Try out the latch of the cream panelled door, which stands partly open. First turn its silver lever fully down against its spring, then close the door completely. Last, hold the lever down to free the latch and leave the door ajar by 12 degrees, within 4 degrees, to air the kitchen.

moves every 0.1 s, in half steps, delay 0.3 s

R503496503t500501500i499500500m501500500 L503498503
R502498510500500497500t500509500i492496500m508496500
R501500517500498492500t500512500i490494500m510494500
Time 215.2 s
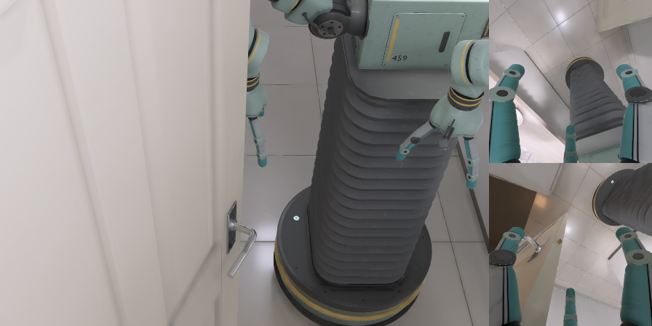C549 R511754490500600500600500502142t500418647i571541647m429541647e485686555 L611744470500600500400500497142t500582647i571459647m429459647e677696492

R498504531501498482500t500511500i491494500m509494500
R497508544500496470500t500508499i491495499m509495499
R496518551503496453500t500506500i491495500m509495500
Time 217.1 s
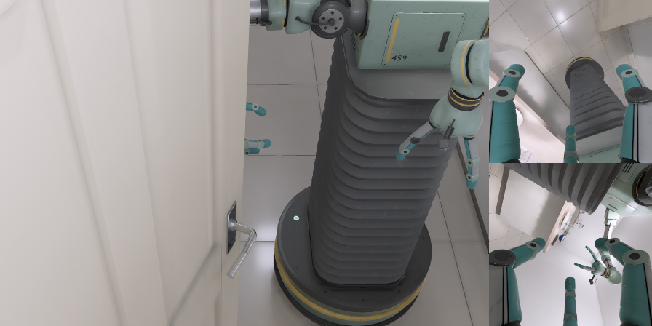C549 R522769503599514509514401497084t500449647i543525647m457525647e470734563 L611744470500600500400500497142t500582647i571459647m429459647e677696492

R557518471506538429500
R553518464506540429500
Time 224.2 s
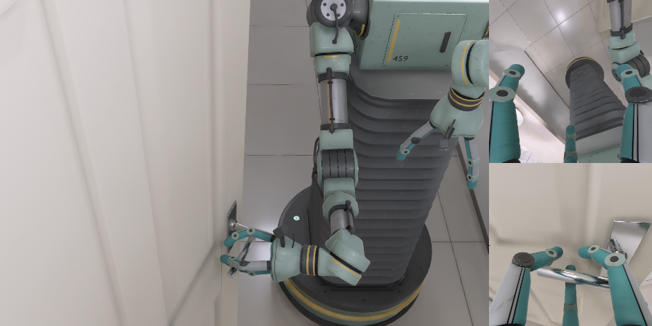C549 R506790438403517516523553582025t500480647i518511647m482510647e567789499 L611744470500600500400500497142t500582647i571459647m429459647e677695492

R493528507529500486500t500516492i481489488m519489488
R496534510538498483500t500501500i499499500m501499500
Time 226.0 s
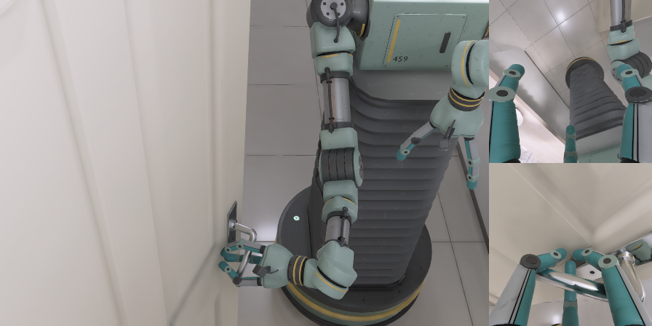C549 R505805445410530533528478594011t500485648i511506646m489506646e568786496 L611744470500600500400500497142t500582647i571459647m429459647e677695492

R398502547500480500500
R386502549500478500500
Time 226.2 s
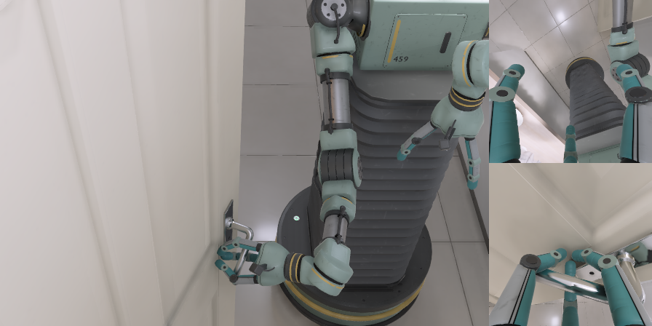C549 R502805447410529531526478594010t500485647i510505645m489506646e568788498 L611744470500600500400500497142t500582647i571459647m429459647e677695492

R380502546500478500500t500504498i503503502e427556558
R377500544501478501500i504503503
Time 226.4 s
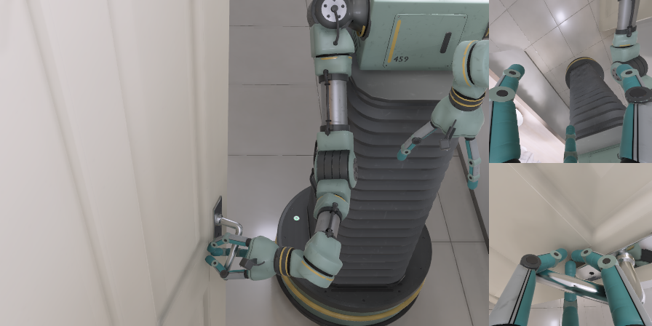C549 R496805449409530528522478595009t500485647i509505645m489506646e567792501 L611744470500600500400500497142t500582647i571459647m429459647e677695492

R378500539501476501500t500504498
R378500536501476501500i505504503
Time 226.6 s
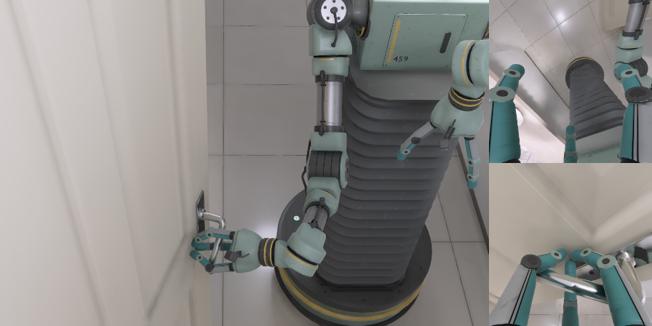C549 R487805453407530523516478596009t500486647i509505645m489506646e563797505 L611744470500600500400500497142t500582647i571459647m429459647e677695492

R378500531499476501500t500503499
R379500529499476501500
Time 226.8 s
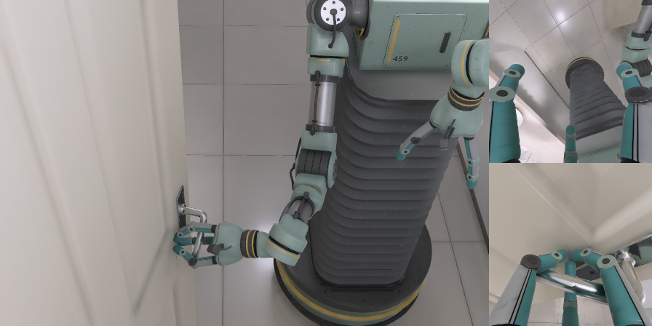C549 R477805455406530518511478597008t500487647i509505646m489506646e557801509 L611744470500600500400500497142t500582647i571459647m429459647e677695492

R385500524501478501500i506505503
R393500520501480501500i507505503
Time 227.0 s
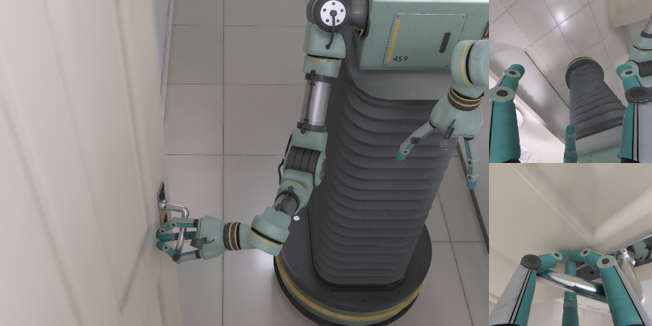C549 R467805458405530512506478597008t500487646i509505646m489506646e550804513 L611744470500600500400500497142t500582647i571459647m429459647e677695492

R409500516501482501500i507505504
R421500514500484500500i507505504
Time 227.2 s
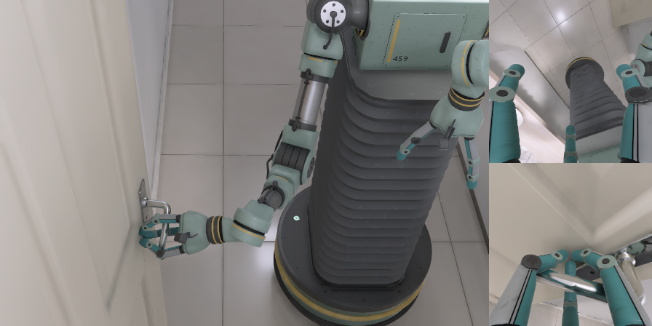C549 R458805459405530507500479598008t500487646i509505646m489506646e544805517 L611744470500600500400500497142t500582647i571459647m429459647e677695492

R437500512500486500500i507505504
R449500510500488500500t500502499i508506504
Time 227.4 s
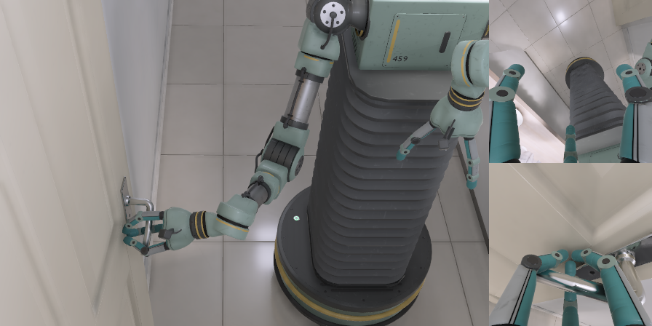C549 R449805460405530502495478597008t500488646i509505646m489506646e537806519 L611744470500600500400500497142t500582647i571459647m429459647e677695492

R465500508501490501500
R476500508
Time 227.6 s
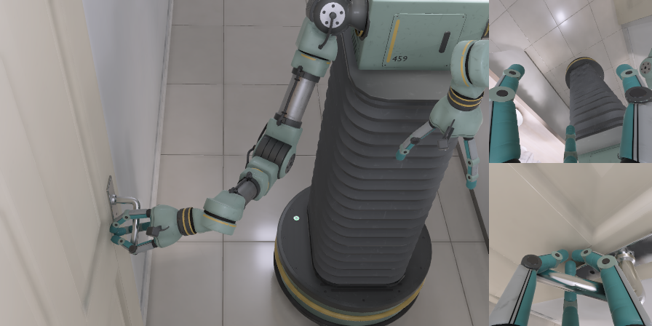C549 R443805460405530499492478597008t500488646i510505646m489506646e532805521 L611744470500600500400500497142t500582647i571459647m429459647e677695492

Ri509507504
hold
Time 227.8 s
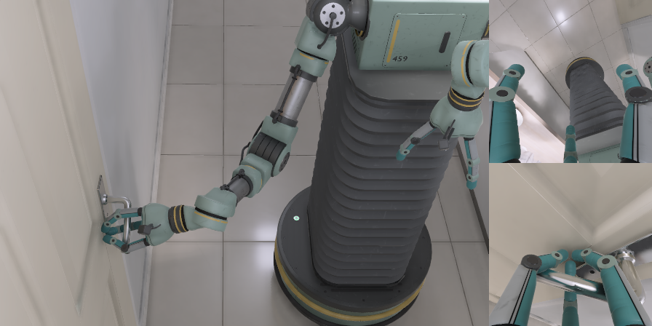C549 R439805461405530496489478597008t500487646i510505646m489506646e529805523 L611744470500600500400500497142t500582647i571459647m429459647e677695492

hold
hold
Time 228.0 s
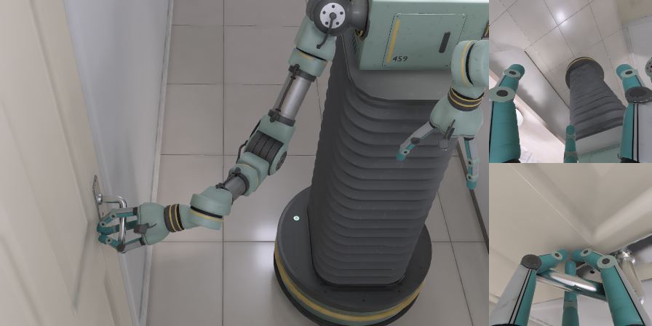C549 R437805461405530495488478597008t500487646i510505646m489506646e527804523 L611744470500600500400500497142t500582647i571459647m429459647e677695492

R499500507i510507504
R495500506500496503500t500502500i510508505
R490500507i511508505
R486500506501494501500
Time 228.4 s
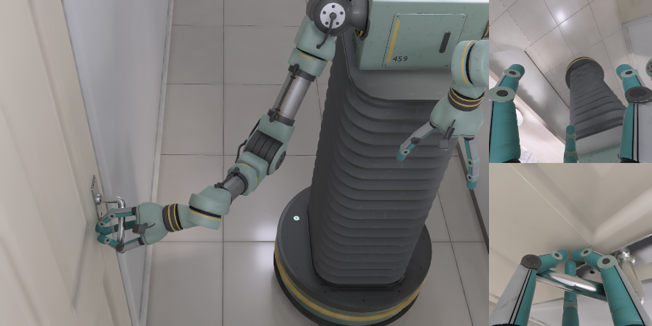C549 R436805461405530495488478597008t500487646i510505646m489506646e526804524 L611744470500600500400500497142t500582647i571459647m429459647e677695492

R485500508t500502499
R485502508i512508505
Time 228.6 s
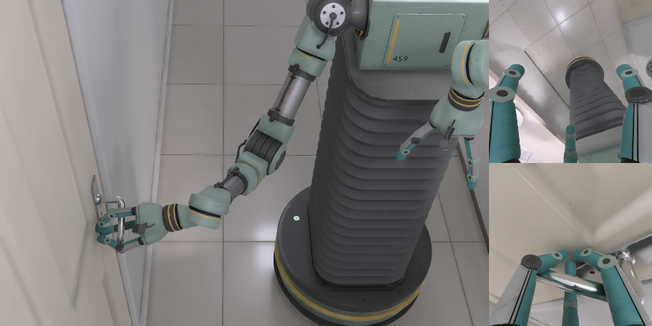C549 R436805461405530494487478597009t500487647i510506646m489506646e526804524 L611744470500600500400500497142t500582647i571459647m429459647e677695492

R485502508500496500500
R503496503500500500500
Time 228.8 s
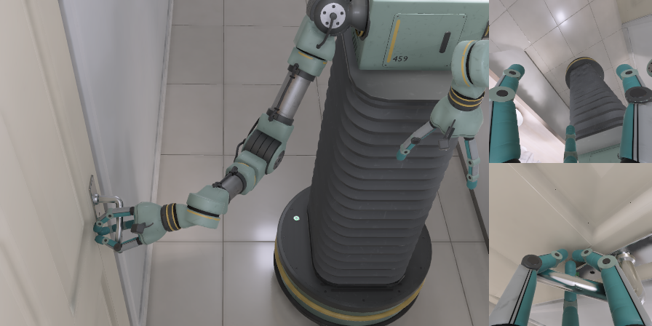C549 R435805460405530493487478597009t500487647i510506646m489506646e525804524 L611744470500600500400500497142t500582647i571459647m429459647e677695492

R503496503i513508506
hold
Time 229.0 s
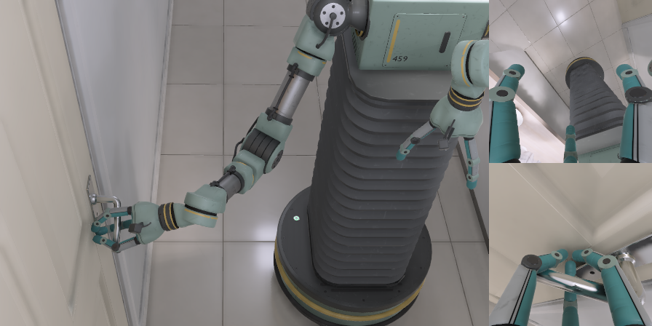C549 R434805460405530493486478597009t500487647i510506646m489506646e525804524 L611744470500600500400500497142t500582647i571459647m429459647e677695492

Rt500502499
Ri513508506
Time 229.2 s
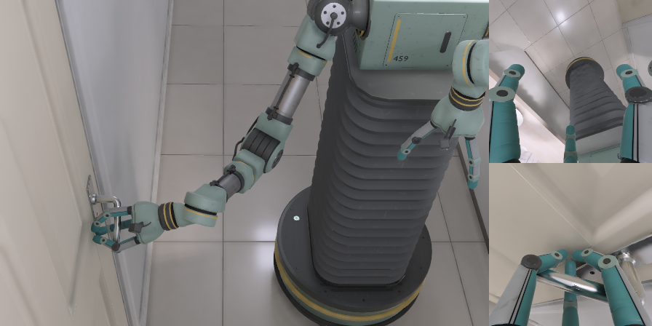C549 R434805460405530493486478597009t500487647i510506646m489506646e524804525 L611744470500600500400500497142t500582647i571459647m429459647e677695492

hold
hold
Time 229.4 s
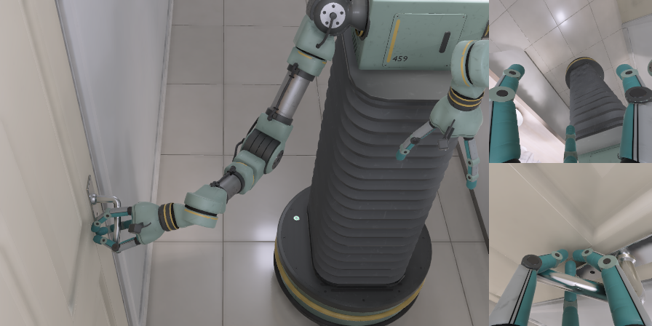C549 R434805460405530494487478597009t500487647i510507646m489506646e525803524 L611744470500600500400500497142t500582647i571459647m429459647e677695492

R500492500493498502500t500501499i514508506
R500488497483498501500
R500482492470498500500
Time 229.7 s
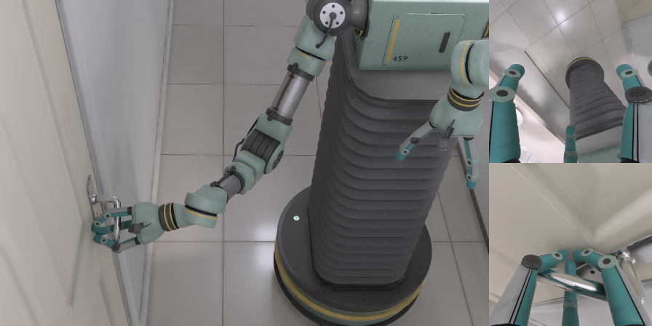C549 R434805460405530494487478597009t500487647i510507646m489506646e525803524 L611744470500600500400500497142t500582647i571459647m429459647e677695492

R500476489460500498500i514506505
R501472484455500499500i515505505
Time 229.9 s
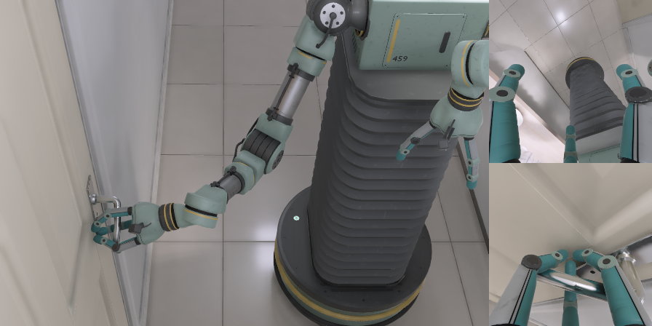C549 R434805460405530494487479597009t500488646i510507646m489506646e525803524 L611744470500600500400500497142t500582647i571459647m429459647e677695492

R499468483452500499500i515503505
R499466483449498499500i515503504
